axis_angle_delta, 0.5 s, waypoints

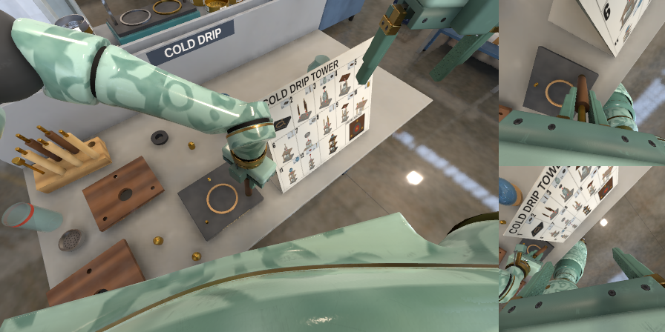R 350 -307 1099, 0 0 -100, -18 -98 0, 110. L 342 -61 842, -1 1 -100, -81 -58 0, 21. Base. Camera 152 -16 1295, 45 -11 -89, -24 -97 0

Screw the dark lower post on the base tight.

right position: 0.0 0.1 0.0; rotation: -0.88 0.04 -0.48 0.2
left position: 0.0 0.0 0.0; rotation: 0.00 -0.02 -1.00 2.8; gripper: 1.2
base: 0.0 0.0 0.0
